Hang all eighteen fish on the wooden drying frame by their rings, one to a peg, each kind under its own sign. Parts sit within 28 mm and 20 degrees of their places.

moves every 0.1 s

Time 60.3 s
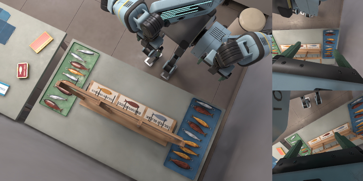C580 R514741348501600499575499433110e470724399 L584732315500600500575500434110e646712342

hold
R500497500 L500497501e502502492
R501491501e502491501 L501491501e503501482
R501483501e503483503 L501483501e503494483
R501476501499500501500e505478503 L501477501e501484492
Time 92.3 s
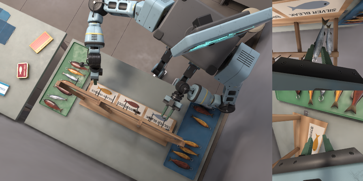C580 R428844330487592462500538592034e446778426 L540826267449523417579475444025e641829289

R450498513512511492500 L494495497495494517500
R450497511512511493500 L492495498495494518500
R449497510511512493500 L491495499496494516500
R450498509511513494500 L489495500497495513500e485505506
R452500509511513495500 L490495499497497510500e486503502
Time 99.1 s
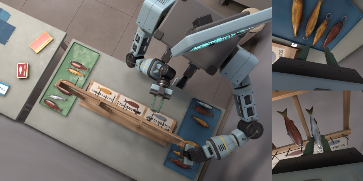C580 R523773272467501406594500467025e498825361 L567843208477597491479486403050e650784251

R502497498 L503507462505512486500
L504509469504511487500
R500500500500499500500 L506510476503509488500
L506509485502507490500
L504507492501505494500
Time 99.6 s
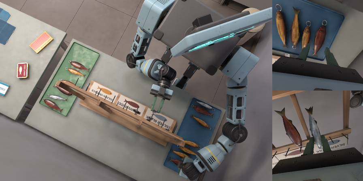C580 R523772272467500406594500467025e499825360 L569847195498600500460499408050e628783246

L503504496500502497500
hold
L500500499500500499500
hold
L500500500
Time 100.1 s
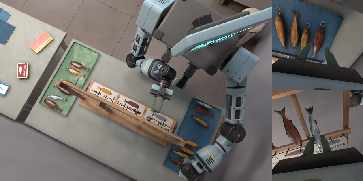C580 R523772272467500406594500467025e498825360 L569848194500600500459500409050e626783246

R501500500 L501501500
R508500496 L505508498
R516499491 L509515495
R520499488 L507518495500500501500e500503501
R519499488 L503517498
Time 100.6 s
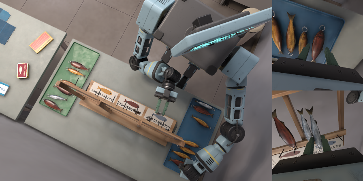C580 R529772268467500406594500467025e503824356 L572853193500600500459500409050e626784247

R516499489 L501513500
R513499490e509494490 L500510500
R508500489 L500508500
R504501489 L500507500
R500501491
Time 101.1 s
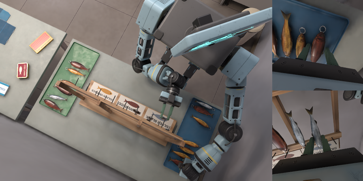C580 R534772262467500406594500467025e508822352 L572859192500600500459500409050e624786247

R497501492 L500501500500500500488
R496501493
R496502493 L501500500
R496502492
R496503491 L500499499
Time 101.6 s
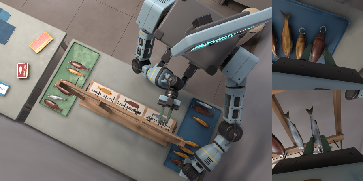C580 R532773258467500406594500467025e507822351 L572859192500600500459500409040e624786248

R496503492 L500492499498502500500
R497503494500500500509 L500483499496503500500
R499503497 L501482500493506501500
R500502499 L501487501489510502500
L501490503487512502500
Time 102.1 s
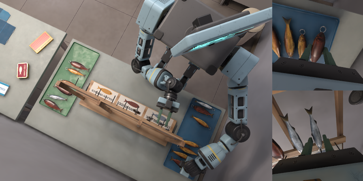C580 R531774255467500406594500467034e507821351 L573852192497599487449487415040e633784247

L501490504486513502500
R502500508 L501490505486513502500
R505501518501500500500e498504506 L501490506486513502500
R500506523505497499500 L500489506486513501500
R492511523511493499500 L500489507486512501500
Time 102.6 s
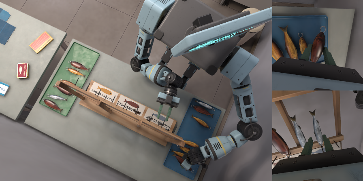C580 R532776263470506405595501470034e505823353 L573846196488592462431465437040e647782249

R484517523514491499500 L499489507486512501500
R478520524515490499500 L499488506486513501500
R475522525516490499500e467501522 L499488506486513501500
R472523526517490499517e464498524 L499487506486512501500
R470525528517490499500e462496529 L499489506486512501500
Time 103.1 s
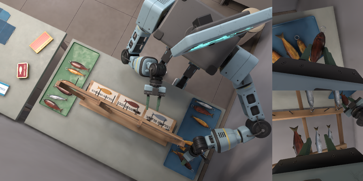C580 R518788277489535407599505490051e490824365 L572839200474578443420450466040e658779253

R468526530516490500500e461494534 L499490505486513501500
R466527531516490500500 L500491505485513501500
R465527532516491500500 L501493505485513501500
R465525533515491500500 L501494506486512501500
R464525534514491501500 L502494507486512501500
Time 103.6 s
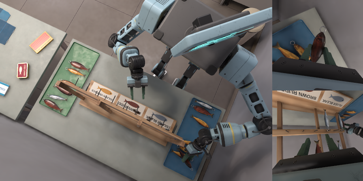C580 R501800293503558419600505507051e469819388 L573835203460562433417444498040e667778257

R464524535514492501500 L502493508486513500500
R464523536513493501500 L503493509486513500500
R463521536512494501500 L502493510485513501500
R463520537512494502500 L502492511485513501500
R463519538512494502500 L503490511486512501500
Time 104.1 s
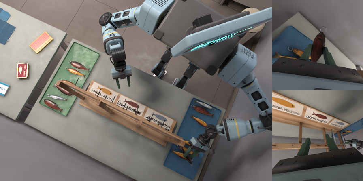C580 R479813315511577437597504523051e457806415 L574831209441541431422448536040e675776262

R464517539511494502500 L502490512486513501500
R464515540510495502500 L502489513485513501500
R464513541510495502500e496462538 L503489514485513501500
R464511542511495502500e497459534 L503488515485513500500
R464510543511496502500e499458530 L502488516485513500500
